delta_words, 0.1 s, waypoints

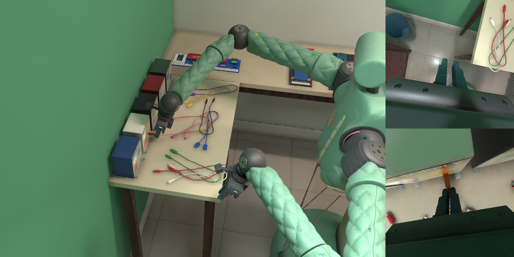R -150 1324 1383, -31 95 6, 18 0 98, 4. L 114 1166 915, -42 90 8, 18 0 98, 12. Base. Camera 1366, 1 68 73, 100 -1 0

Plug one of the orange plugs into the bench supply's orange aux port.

R left 2 down 1 tipaway 0 close 4 L left 1 down 1 tipaway 0 B500500500
